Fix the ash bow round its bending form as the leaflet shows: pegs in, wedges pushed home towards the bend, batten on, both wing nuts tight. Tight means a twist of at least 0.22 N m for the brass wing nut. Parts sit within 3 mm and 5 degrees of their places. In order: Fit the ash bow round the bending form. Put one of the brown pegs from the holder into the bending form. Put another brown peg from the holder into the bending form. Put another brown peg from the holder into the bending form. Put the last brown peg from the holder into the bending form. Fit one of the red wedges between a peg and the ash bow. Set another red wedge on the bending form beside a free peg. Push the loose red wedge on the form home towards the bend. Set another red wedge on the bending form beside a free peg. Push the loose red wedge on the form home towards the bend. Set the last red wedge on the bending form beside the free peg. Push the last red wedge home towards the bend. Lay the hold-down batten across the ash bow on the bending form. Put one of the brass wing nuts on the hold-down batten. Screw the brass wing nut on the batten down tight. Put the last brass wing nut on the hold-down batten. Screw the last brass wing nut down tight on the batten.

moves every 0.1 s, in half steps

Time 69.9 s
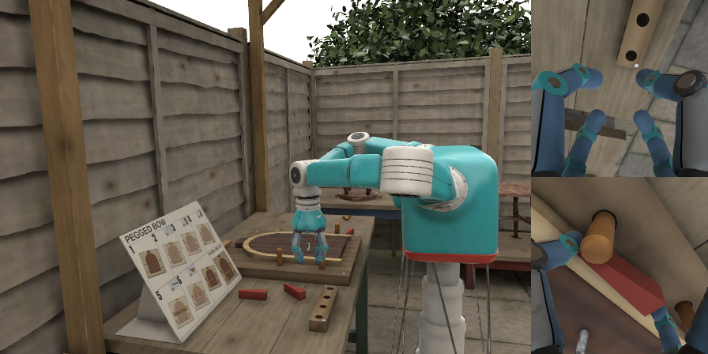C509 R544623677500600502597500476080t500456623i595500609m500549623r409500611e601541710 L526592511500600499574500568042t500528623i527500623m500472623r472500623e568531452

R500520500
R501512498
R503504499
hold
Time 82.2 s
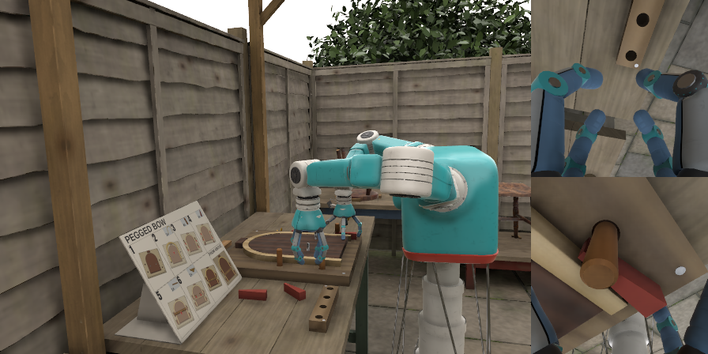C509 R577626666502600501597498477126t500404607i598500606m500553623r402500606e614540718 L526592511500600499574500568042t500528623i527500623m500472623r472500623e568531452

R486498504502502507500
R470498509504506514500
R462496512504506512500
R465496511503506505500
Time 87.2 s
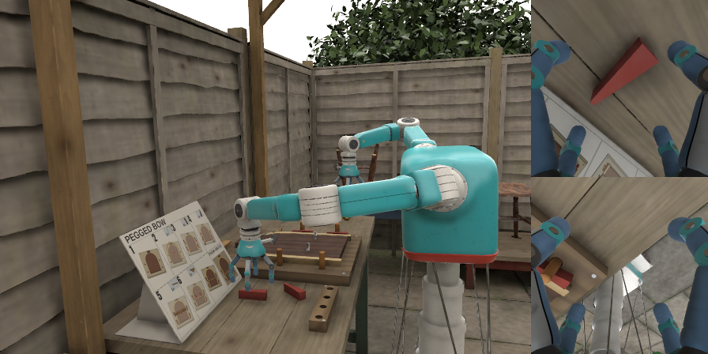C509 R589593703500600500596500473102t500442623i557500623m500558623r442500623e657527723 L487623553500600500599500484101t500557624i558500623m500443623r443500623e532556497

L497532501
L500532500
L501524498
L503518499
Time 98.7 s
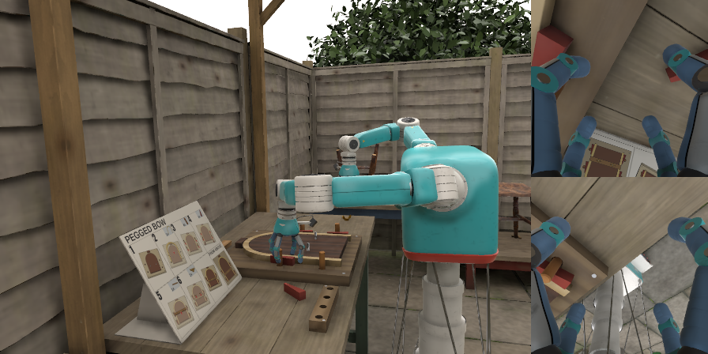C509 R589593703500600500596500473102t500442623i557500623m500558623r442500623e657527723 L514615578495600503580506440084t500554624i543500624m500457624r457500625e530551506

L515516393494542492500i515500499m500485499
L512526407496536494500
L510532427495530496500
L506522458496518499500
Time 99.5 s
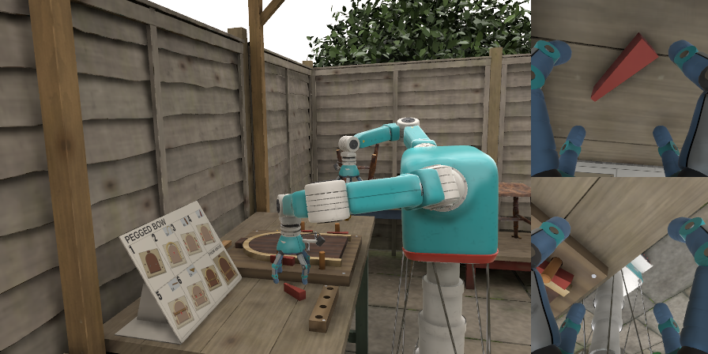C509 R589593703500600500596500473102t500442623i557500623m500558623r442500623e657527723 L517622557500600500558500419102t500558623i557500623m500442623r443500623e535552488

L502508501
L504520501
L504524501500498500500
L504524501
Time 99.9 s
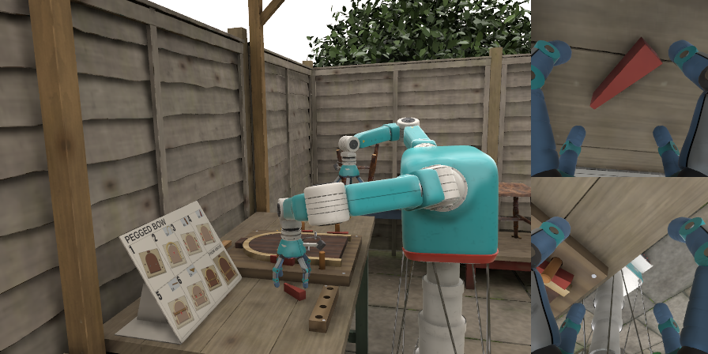C509 R589593703500600500596500473102t500442623i557500623m500558623r442500623e657527723 L517626557500600500559500419102t500558623i557500623m500442623r443500623e534554489

L503522499
L503520499
L500518500
L502516501
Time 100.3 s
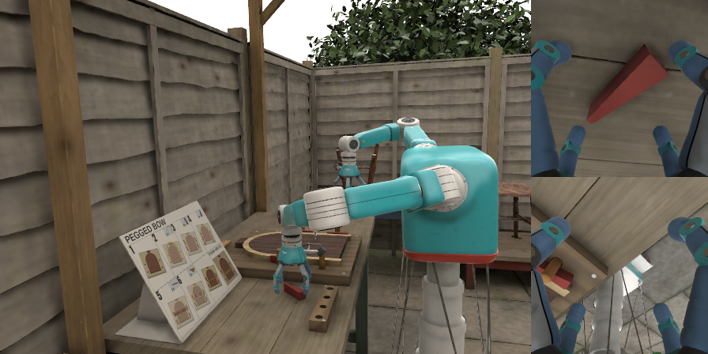C509 R589593703500600500596500473102t500442623i557500623m500558623r442500623e657527723 L517630557500600500559500419102t500558623i557500623m500442623r443500623e534557489

L503510499
L501504498
L500500500
hold
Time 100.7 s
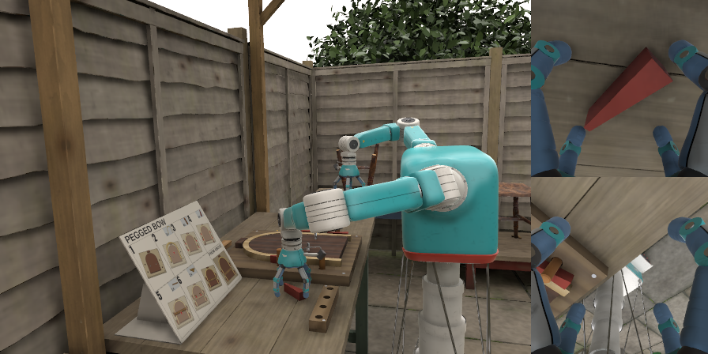C509 R589593703500600500596500473102t500442623i557500623m500558623r442500623e657527723 L517632557500600500559500419102t500558623i557500623m500442623r443500623e534558490

hold
hold
Lt500483500i506500500m500515500r495500501
Li516500496r485500497
Lt500487500i520500494m500514500r480500494
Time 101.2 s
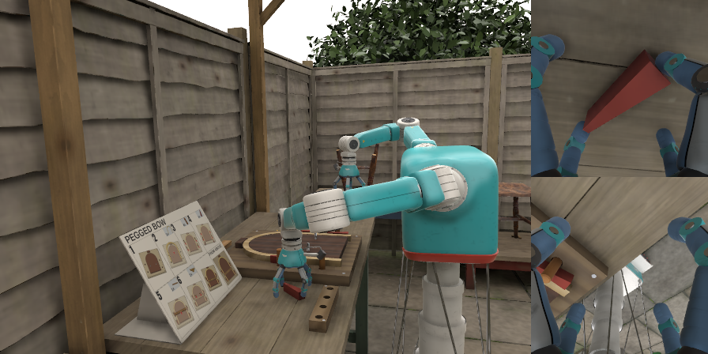C509 R589593703500600500596500473102t500442623i557500623m500558623r442500623e657527723 L517632557500600500559500419081t500546623i566500622m500451624r434500622e534558490

Lt500493499i520500492m500510499r480500492
Lt500489498i517500492m500516498r482500492
Li513500493r487500494
Lt500489498i510500495r490500495
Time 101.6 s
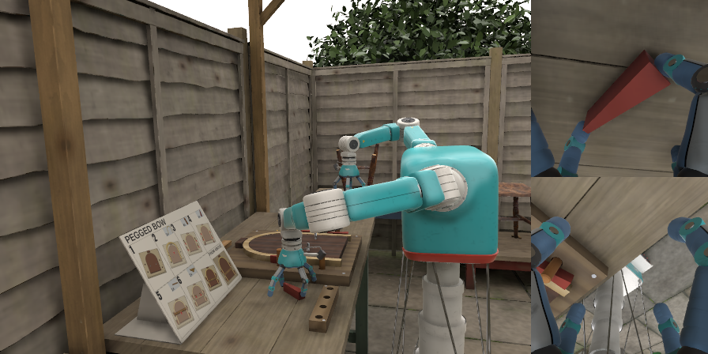C509 R589593703500600500596500473102t500442623i557500623m500558623r442500623e657527723 L517632557500600500559500419080t500545623i586500614m500452623r414500614e534558490

Li507500497r492500496
Li506500497r493500496
Li506500496r493500495
hold
hold
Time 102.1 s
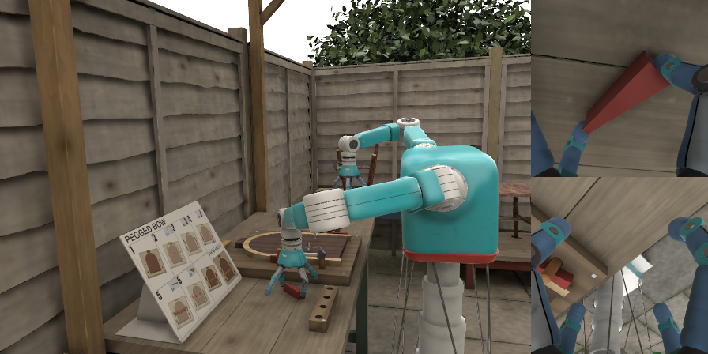C509 R589593703500600500596500473102t500442623i557500623m500558623r442500623e657527723 L517632557500600500559500419080t500545623i595500609m500452623r405500609e534558490

L503464499500496500500
L502426501500490500500
L500396500500484500500
L502384501500480500500e503438491
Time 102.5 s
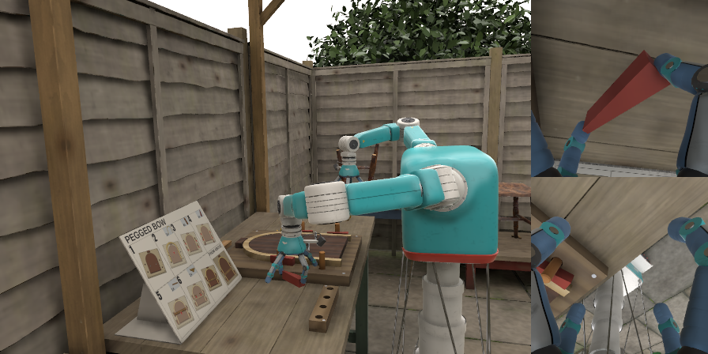C509 R589593703500600500596500473102t500442623i557500623m500558623r442500623e657527723 L517620557500600500564500423080t500545623i595500609m500452623r405500609e535551488

L508382507500480500500e505434497
L521392518501480498500
L548430544501478498500
L576472568500478500500
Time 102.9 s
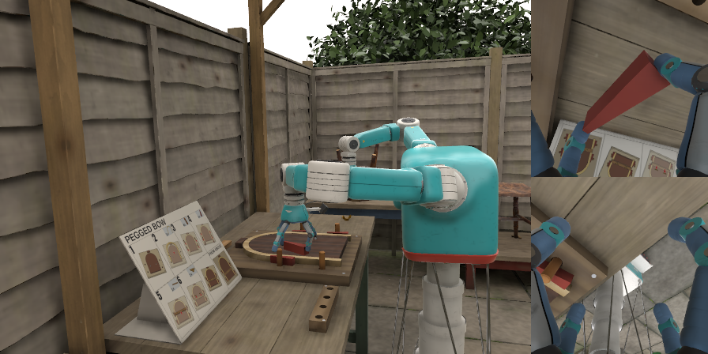C509 R589593703500600500596500473102t500442623i557500623m500558623r442500623e657527723 L522599562500600500575500434080t500545623i595500609m500452623r405500609e535540490

L589494579500478500500
L591498581500478500500
L593498582500478500500
L589502579500478500500e489494595
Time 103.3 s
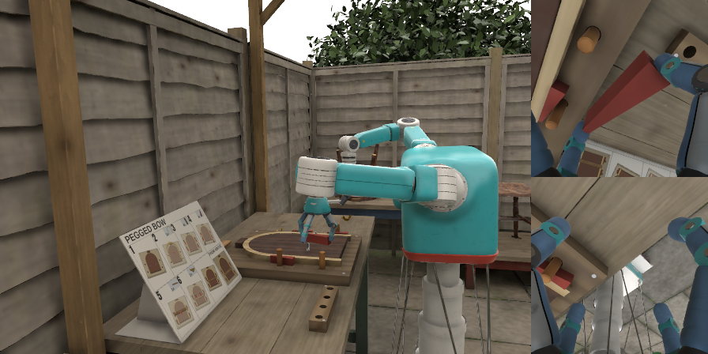C509 R589593703500600500596500473102t500442623i557500623m500558623r442500623e657527723 L542598579500600500585500447080t500545623i595500609m500452623r405500609e530540507

L578522569501478498500
L562548553501480498500
L537572529500482500500
L512578508502486501500
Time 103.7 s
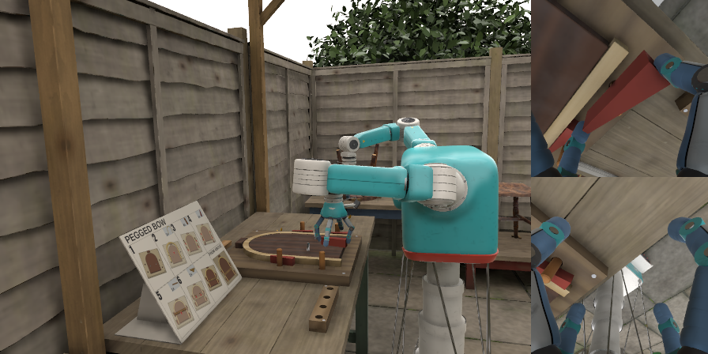C509 R589593703500600500596500473102t500442623i557500623m500558623r442500623e657527723 L555608590500600499592500460080t500545623i595500609m500452623r405500609e530544523

L503552499
hold
hold
hold
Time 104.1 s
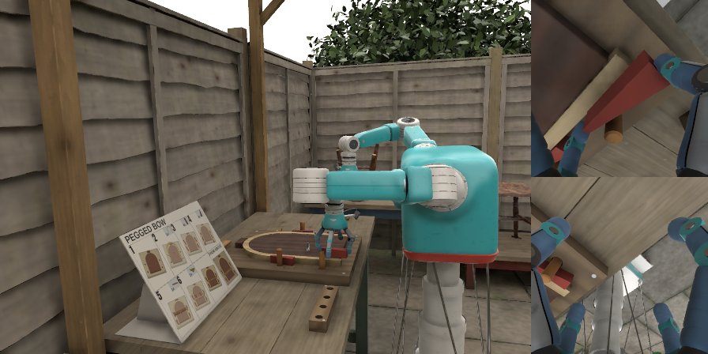C509 R589593703500600500596500473102t500442623i557500623m500558623r442500623e657527723 L555615590500600500593500463080t500545623i595500609m500452623r405500609e529549523

L498504489
L496510480498498499500
L498512482
L499510491
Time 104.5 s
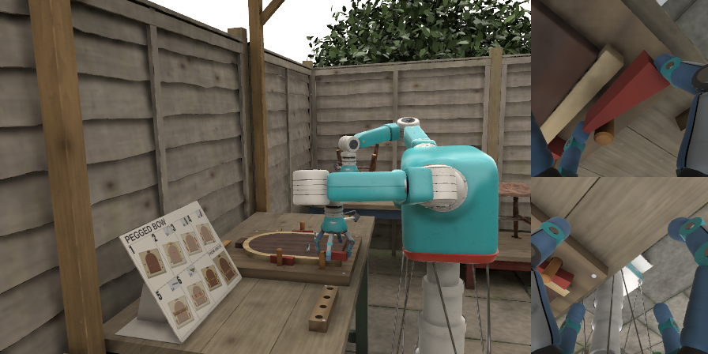C509 R589593703500600500596500473102t500442623i557500623m500558623r442500623e657527723 L554617587500600500593499464080t500545623i595500609m500452623r405500609e529550521

L501512496
L501516498
L500520500
L502520501
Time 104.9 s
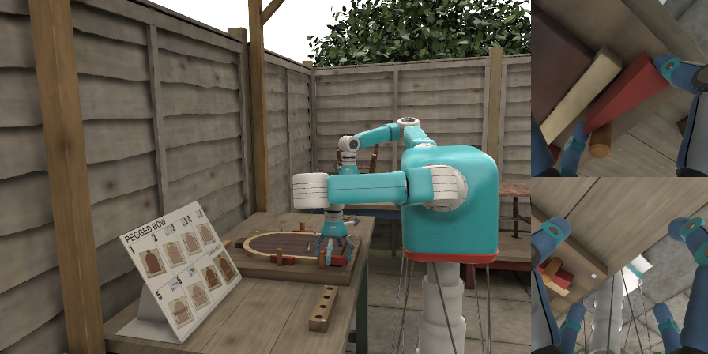C509 R589593703500600500596500473102t500442623i557500623m500558623r442500623e657527723 L554621587500600499593499464080t500545623i595500609m500452623r405500609e529552521

L503518499
L501514498
hold
L502500501
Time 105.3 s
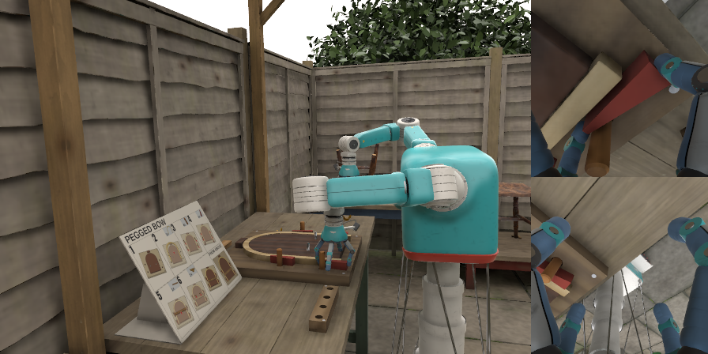C509 R589593703500600500596500473102t500442623i557500623m500558623r442500623e657527723 L554624587500600500593499464080t500545623i595500609m500452623r405500609e529554521

hold
hold
Lt500499500i503500498m500490500r497500498
Lt500499500m500490501
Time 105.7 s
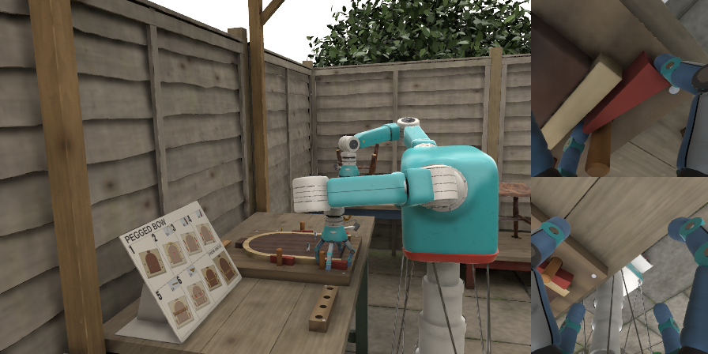C509 R589593703500600500596500473102t500442623i557500623m500558623r442500623e657527723 L554624587500600500593499464083t500545623i597500607m500448624r403500607e529554521

Lt500499500m500481497
Lt500501500m500480495
Lt500501500m500480494
Lm500481493
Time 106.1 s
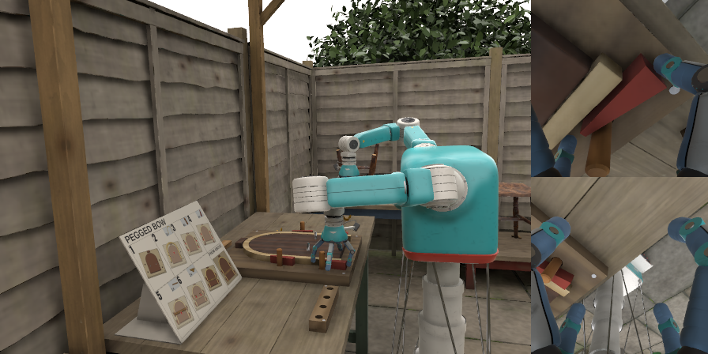C509 R589593703500600500596500473102t500442623i557500623m500558623r442500623e657527723 L554624587500600500593499464106t500545623i598500606m500426619r402500606e529554521

Lm500485494
Lm500488494
Lm500490495
Lm500491495
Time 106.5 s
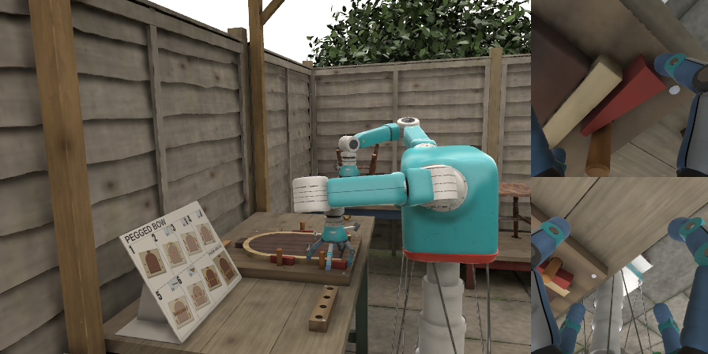C509 R589593703500600500596500473102t500442623i557500623m500558623r442500623e657527723 L554624587501600500593499464121t500545623i598500606m500410612r402500606e529554521

Lm500493495
Lm500493495
L498498499m500495496
L484498503503498510500
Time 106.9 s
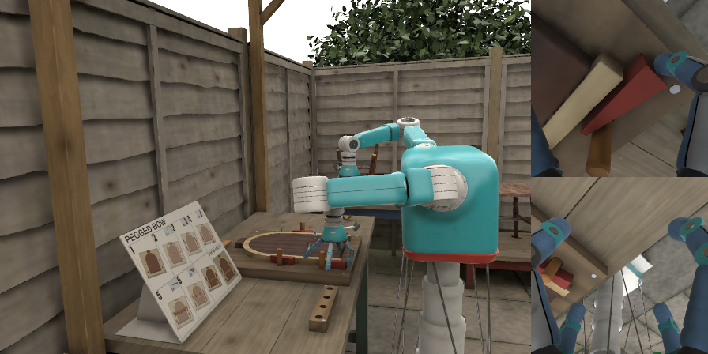C509 R589593703500600500596500473102t500442623i557500623m500558623r442500623e657527723 L553624587500600500593500464126t500545623i598500606m500403607r402500606e529554521

L471498509505494516500
L464496513504494512500
L462498512503496505500
L462498512501496503500
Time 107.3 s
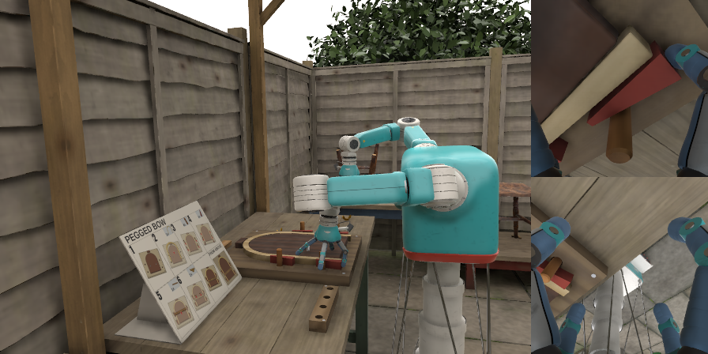C509 R589592703500600500596500473102t500442623i557500623m500558623r442500623e657527723 L547624589493600502594507467126t500557622i598500606m500402607r402500606e529554521

L465498511
L470498509501500504500
L474498508
hold
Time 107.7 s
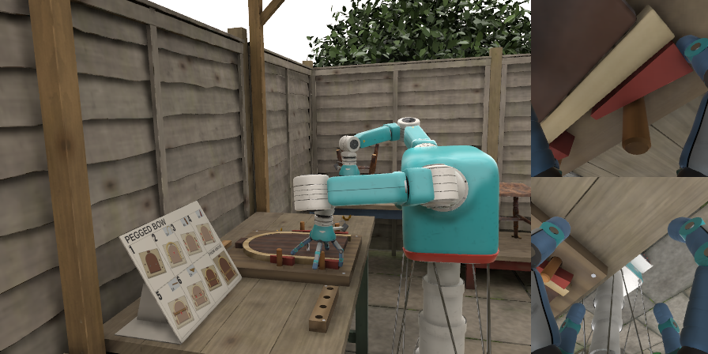C509 R589592703500600500596500473102t500442623i557500623m500558623r442500623e657527723 L543624591493600501594507467126t500563622i598500606m500402607r402500606e529554522

hold
hold
L477498507503498505500
L467498510504498508500
L471498509
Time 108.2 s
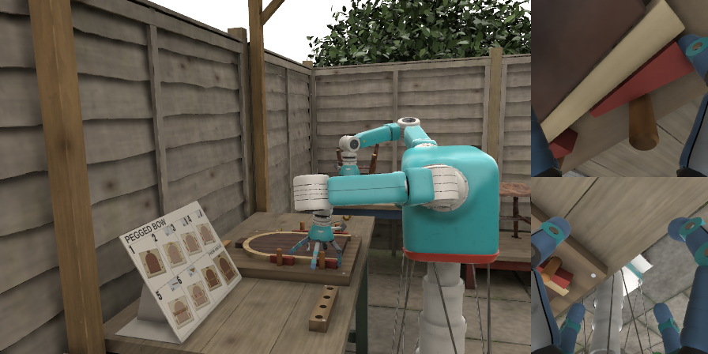C509 R589592703500600500596500473102t500442623i557500623m500558623r442500623e657527723 L541624591492600502594509468126t500565621i598500606m500402607r402500606e529553522

hold
hold
hold
hold
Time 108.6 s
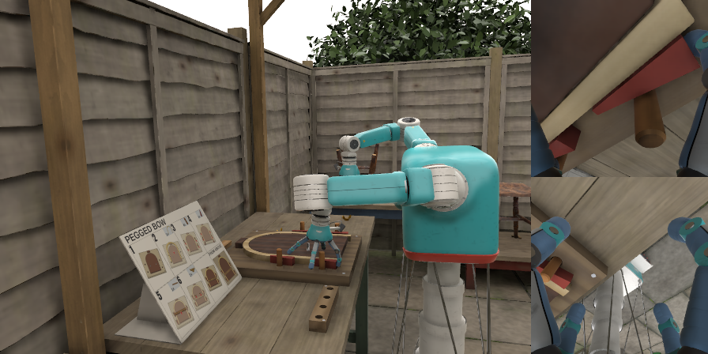C509 R589592703500600500596500473102t500442623i557500623m500558623r442500623e657527723 L540624591491600502594509468126t500568620i598500606m500402607r402500606e529553522

hold
L482498504
L478498507502498507500
hold
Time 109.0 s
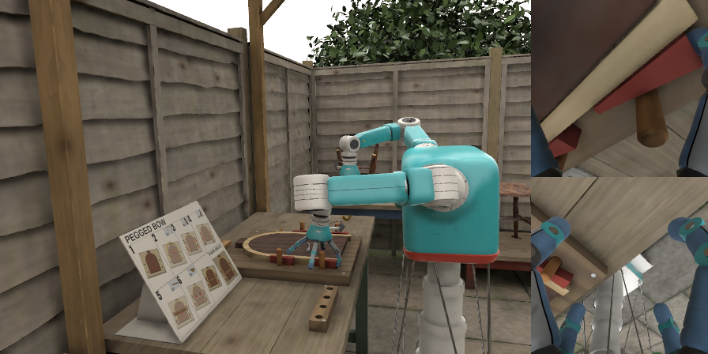C509 R589592703500600500596500473102t500442623i557500623m500558623r442500623e657527723 L540624592490599502594510468126t500570620i598500606m500402607r402500606e529553522

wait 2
L484498505
hold
L479498506
L477500507
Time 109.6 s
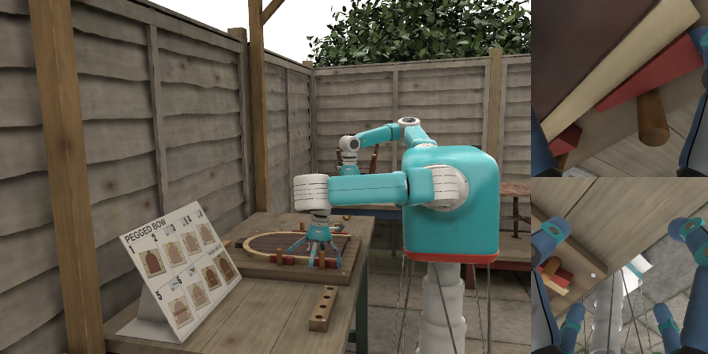C509 R589592703500600500596500473102t500442623i557500623m500558623r442500623e657527723 L539624592490599502594510468126t500572619i598500606m500402607r402500606e529553522

L477500507
hold
hold
L477498507502500507500
L474498508
